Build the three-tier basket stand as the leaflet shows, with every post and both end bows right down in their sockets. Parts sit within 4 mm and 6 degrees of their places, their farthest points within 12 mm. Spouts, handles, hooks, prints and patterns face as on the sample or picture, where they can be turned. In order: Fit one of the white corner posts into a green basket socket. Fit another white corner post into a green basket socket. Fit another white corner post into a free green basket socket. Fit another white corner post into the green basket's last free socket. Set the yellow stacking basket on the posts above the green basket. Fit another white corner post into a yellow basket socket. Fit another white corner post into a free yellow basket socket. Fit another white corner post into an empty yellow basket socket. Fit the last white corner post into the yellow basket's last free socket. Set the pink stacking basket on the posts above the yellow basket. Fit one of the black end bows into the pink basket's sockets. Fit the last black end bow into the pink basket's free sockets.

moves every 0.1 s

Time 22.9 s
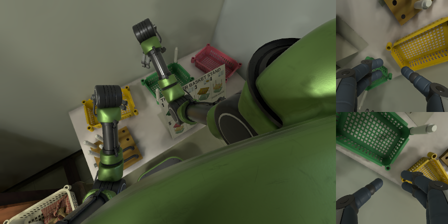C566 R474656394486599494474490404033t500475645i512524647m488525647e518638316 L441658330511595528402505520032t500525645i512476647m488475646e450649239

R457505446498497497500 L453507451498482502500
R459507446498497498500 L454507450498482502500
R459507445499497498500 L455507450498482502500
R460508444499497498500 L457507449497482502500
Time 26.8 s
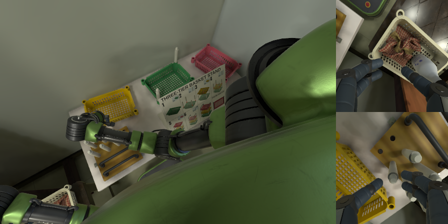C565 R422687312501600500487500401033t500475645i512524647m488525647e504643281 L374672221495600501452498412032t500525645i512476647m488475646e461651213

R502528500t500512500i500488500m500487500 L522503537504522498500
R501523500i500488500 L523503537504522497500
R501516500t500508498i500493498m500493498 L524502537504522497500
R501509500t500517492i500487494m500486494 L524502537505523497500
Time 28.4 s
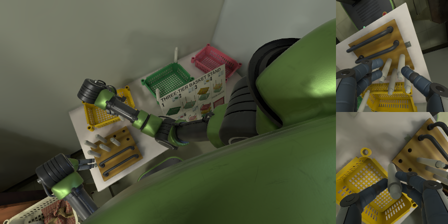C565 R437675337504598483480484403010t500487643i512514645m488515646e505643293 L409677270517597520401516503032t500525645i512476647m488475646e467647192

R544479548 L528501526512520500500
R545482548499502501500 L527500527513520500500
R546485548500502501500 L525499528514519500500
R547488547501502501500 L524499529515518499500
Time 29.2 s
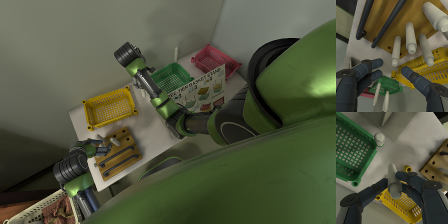C565 R469665370501598483475483405010t500487643i512514645m488515646e516644304 L426678291531587539414508550032t500525645i512476647m488475646e465645186

R536496528 L508506524513512500500
R528497520502502500500 L505506517510508500500
R517498511 L502504509506504500500
hold
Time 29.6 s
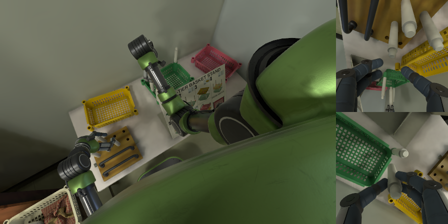C566 R480664378500599484473485405010t500487643i512514645m488515646e520644306 L428680298536581546420501561032t500525645i512476647m488475646e465646187

hold
hold
hold
hold
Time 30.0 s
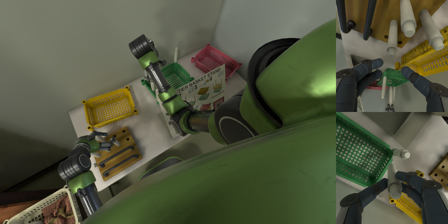C565 R480664378500599485473485405010t500487643i512514645m488515646e520644306 L428680298536581547421500561032t500525645i512476647m488475646e465646188

hold
R500500499 L501500498
hold
hold
R500499499 L500499499
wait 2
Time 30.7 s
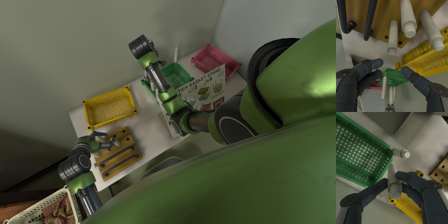C565 R480664378500599485473485405010t500487643i512514645m488515646e520644306 L428680298536581547421500561032t500525645i512476647m488475646e465646187

R512500507501500500500 L500511499
R525501516503501501500 L501523499
R541503525504502501500 L501533499
R551504530504503501500 L501534500500501501500t500497500i500504500m500503500
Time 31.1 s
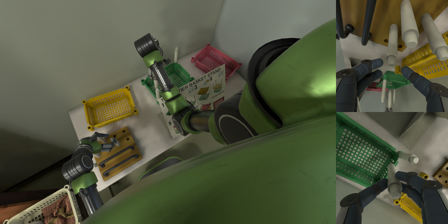C565 R487665383499599487473487405010t500487643i512514645m488515646e523644307 L428686298536581547421500561032t500525645i512476647m488475646e466646187

R558505531504504500500 L500532500t500489500i500512500m500511500
R561505531504504499500t500526486m500474487 L500528499i500512500
R563505528504504499500 L500519499t500498500i500501500m500501500
R564505527504504499500 L500511498t500492497i500507497m500506498
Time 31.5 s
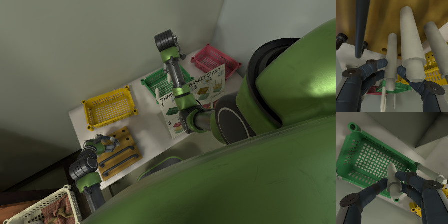C565 R507667394499600491468491406011t500487643i512514645m488515646e530645308 L428696298536581546421500562017t500518645i512484647m488483647e466646187

R564507525504504499500 Lt500479490i500516493m500516494
R564509524504504499500 L501501499t500470483i500525488m500525489
R562512521504504499500 L501492499i500525488
R559515519504504499500 L501481501t500472484i500526488m500524489
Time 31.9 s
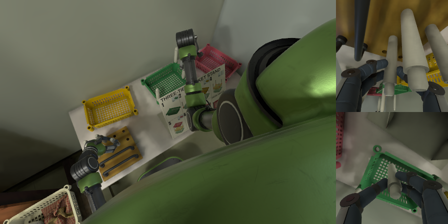C565 R530670403499600495464495407011t500487643i512514645m488514646e537645310 L428697298536581546421500562013t500515643i512485646m488485646e465646187

R547518514504503499500 L503468510500499501500t500474486i500524489m500522490
R533519509504502499500 L506460520500499502500t500480490i500520492m500518492
R517513504503502499500 L509461534500500503500t500480491i500519493m500517493
R507506501 L512464545t500481491i500518493
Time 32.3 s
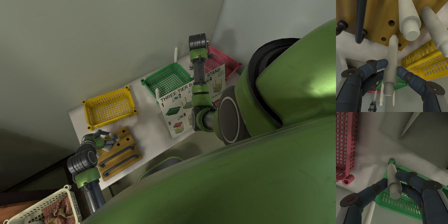C565 R543677407500600499461499408011t500487643i512514645m488514646e540646309 L430685304534582546421498561013t500515643i512485646m488484646e460647189

L514470553501500502500
L516474557502500501500i500519492
L517479558502500500500
R500499499 L518482559502500499500
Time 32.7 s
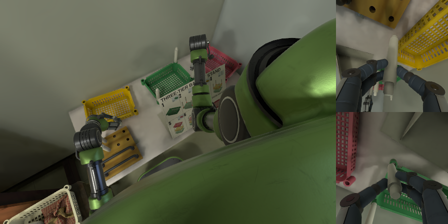C566 R544677407500600500460500408011t500487643i512514645m488514646e541646308 L435676324533582547421496561013t500515643i512485646m488484646e451651205

L518486559502500499500
L518488560503500499500t500479490i500520491m500518492
L518491560
L519492561502500499500t500477488i500522490m500521491
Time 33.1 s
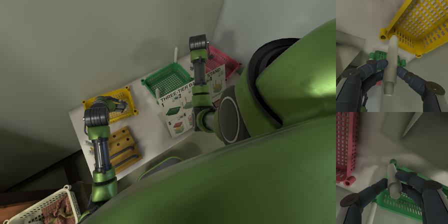C566 R544677407500600500460500408011t500487643i512514645m488514646e541646308 L442671345533580549421496561013t500515643i512485646m488484646e447652224

L519494560502500499500t500474486i500525488m500523489
L519496561t500473484i500526487m500524488
L519498560t500473485
L519499560501500499500
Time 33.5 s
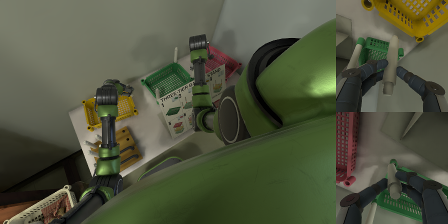C566 R544677407500600500460500408011t500487643i512514645m488514646e541646308 L448670367534580550421496561012t500514643i512485646m488484646e447648244

L519501560
L519504560500501499500
L518509557499501499500
L516513553497501499500
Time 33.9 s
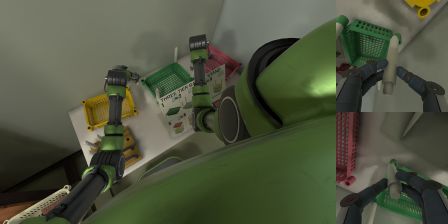C566 R544677407500600500460500408011t500487643i512514645m488514646e541646308 L455672388536579549422497562012t500514643i512485646m488484646e448639264

L513516542
L509516530497500500500
L505511515
L502505505499500500500
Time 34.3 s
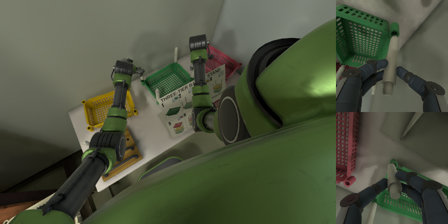C566 R544677407500600500460500408011t500487643i512514645m488514646e540646307 L459677401537581546422500562012t500514643i512485646m488484646e450630277

Lt500476488i500524489m500523489
L499499498t500481492i500520491m500519492
Lt500483493i500519492m500518493
Lt500482492m500518492
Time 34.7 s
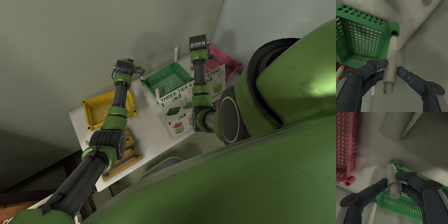C566 R544677407500600500460500408011t500487643i512514645m488514646e541646308 L460678401537581546422500562013t500515644i512485646m488485646e450629278

hold
Rt500525487i500475488 L499499498
hold
L498498498
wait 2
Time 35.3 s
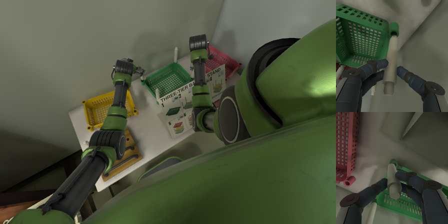C566 R544677407500600500460500408011t500486643i512514645m488514646e541646308 L459678401537581546422500562013t500515644i512485646m488485646e450629277

L500499499
hold
L500499499499500500500
R499498498498500501500 L500498499497500501500
R499497498497500501500 L500497499495500501500
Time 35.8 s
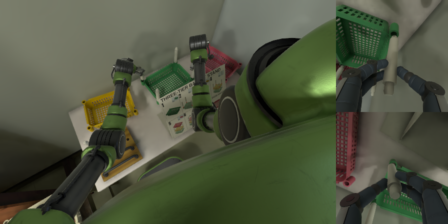C566 R544677407500600499460499408011t500486643i512514645m488514646e541646308 L459678401536582544422501562013t500515644i512485646m488485646e450629278

R499497499497500502500 L500497500494500501500
R499500499498500501500 L500500499
R499505498 L500505499
R499509498499500500500 L500509498499500500500
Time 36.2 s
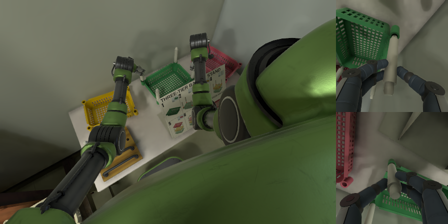C566 R543678406499600496460496408011t500486643i512514645m488514646e541645309 L459679401536584540422503562013t500515644i512485646m488485646e450626281

R499512498 L499511499
R500512499 L500512499
R500515498 L500514499t500480491i500520491m500519491
R500518498 L501517500t500477489i500523490m500521490
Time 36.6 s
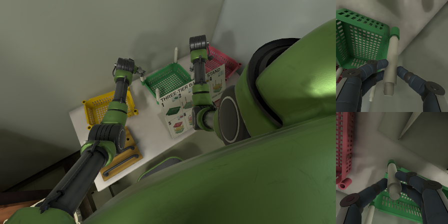C565 R543680408499600496460496408010t500486643i512514645m488514645e541645310 L459681403536584541422503562013t500515644i512485646m488485645e450625283

R499520498 L501518500t500474486i500525488m500524488
R499519499 L501517500t500473486i500526488m500525488
Rt500528484i500477490m500476489 L501513499
hold
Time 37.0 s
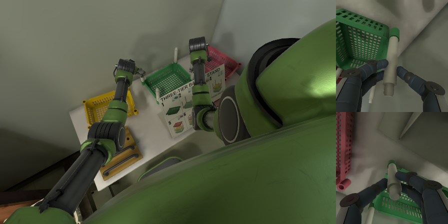C565 R543682409499600497460497408010t500487643i512514645m488514645e541645311 L459683404536584541422503562012t500515643i512485646m488485645e450624286

Lt500472484i500525489m500523490
hold
hold
R499510498499499501500 L499508498500500500500
R500505499t500521489i500482493m500481492 L498504496500500499500t500479489i500519492m500518492
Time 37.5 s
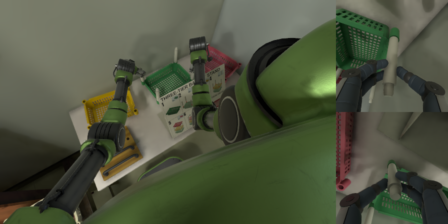C565 R543682408498600497460496408010t500487643i512514645m488514645e541645311 L459683404536584541422503562012t500514643i512485646m488485646e450624285

R500504499t500508497i500494498m500493498 L498502496t500492497i500507498m500507498
R500503499t500499500i500501500m500501500 Lt500501500i500499500m500499500
Rt500498500i500502500m500502500 L499501497500500500500t500502500i500498500m500498500
R500502498t500497500i500502500m500502500 L499501497t500503500i500498500m500498500
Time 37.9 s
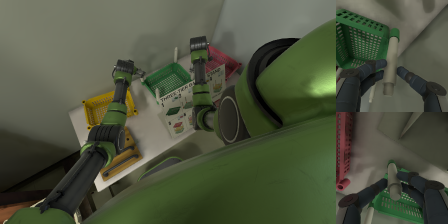C566 R543682407498600496461495408015t500485643i512517645m488517645e541645309 L459683402537583541422504562017t500517643i512483646m488482646e450626282

Rt500496500i500503500m500503500 Lt500504500i500497500m500497500
R500498498t500492501i500507501m500507500 L499497498t500507501i500494500m500494500
R499486498t500493502i500508502m500508501 L499485498
R499473498t500494502i500505501m500505501 L499472498t500504502
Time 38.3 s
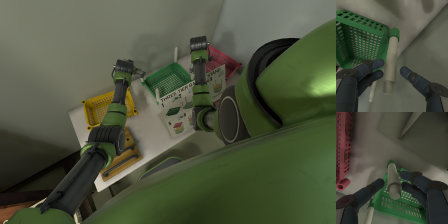C566 R543680406498600496461495408030t500477644i512524646m488524646e541645308 L459681401537584541422504562029t500523644i512477646m488477646e450627280

R500461498501501500500 L500461498t500502501
R501456497501502500500 L499457497500499500500t500504501i500496501m500497501
R503455493504507501500 L492458492498494498500
R506456487507513501500 L483464485496489495500
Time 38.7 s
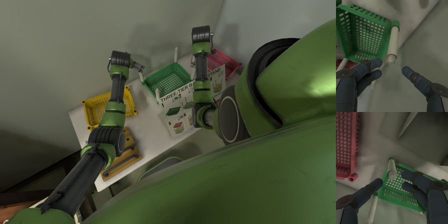C566 R544665405497600499456498410032t500475645i512525646m488525646e541644311 L457667400536584542420505559036t500527645i512474647m488474647e450627280

R511457479510517502500 L469476476494484493500m500499500
R514457473510520502500 L457489469493483492500
R518458466509521502500 L449501464493483492500
R521461462507521503500 L445507464493485492500
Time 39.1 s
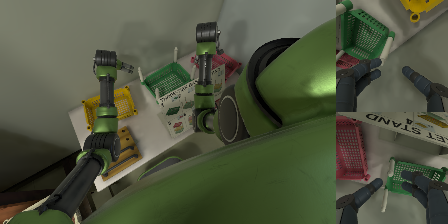C566 R549651397496599512436507423032t500475645i512525646m488525646e541646307 L443663390535583542410517541037t500528645i512473647m488473647e445631275

R524466458504522503500 L444512464493487493500
R525473455503522503500 L444514464493488493500
R526484453501523502500 L445516463493489493500
R526495452500523502500 L446516463494490493500
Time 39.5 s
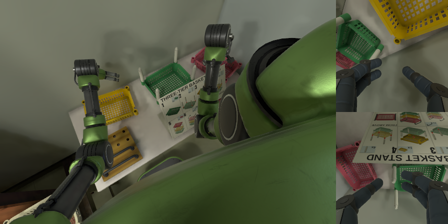C566 R558642382496598518418507443032t500475645i512525646m488525646e543648301 L423668377537584541408528526037t500528645i512473647m488473647e438636268

R526506453498523502500 L446517462494490493500
R525516453497522502500 L446518462494490493500
R524527454496522501500 L447519461494490492500
R523534455495522501500 L449520460494491492500
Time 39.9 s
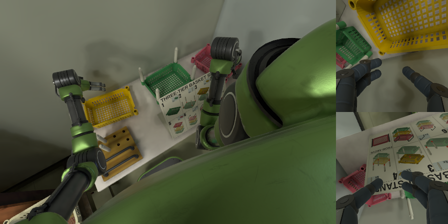C566 R567648366498599515406503467032t500475645i512525646m488525646e544651289 L405675365540583539408538512037t500528645i512473647m488473647e431638262

R522539455495522500500 L450521459494491491500
R521542455495522499500 L451523459494490490500
R519543456495521498500 L452524459495489490500
R516541458495519498500 L454525459494489489500
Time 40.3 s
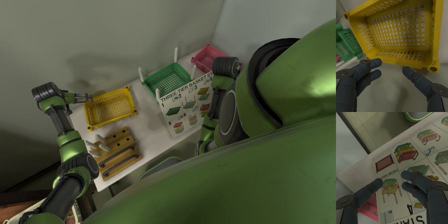C566 R574663351502600510400503493032t500475645i512525646m488525646e542652273 L388683351545580539413549499037t500528645i512473647m488473647e424640257

R513534465495515499500 L459528461494489488500
R510525474496511499500 L466528467494488487500
R506514485 L477525476495490489500
R502506493499503499500 L486518484497492492500
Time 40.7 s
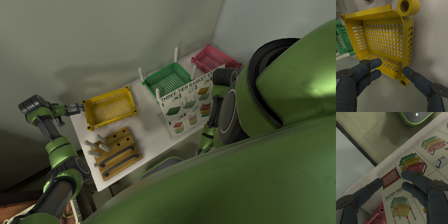C565 R577671342504600505400504505032t500475645i512525646m488525646e540652264 L377692340552576540422561484037t500528645i512473647m488473647e417639254

L494511491498495495500
hold
L500500499
hold
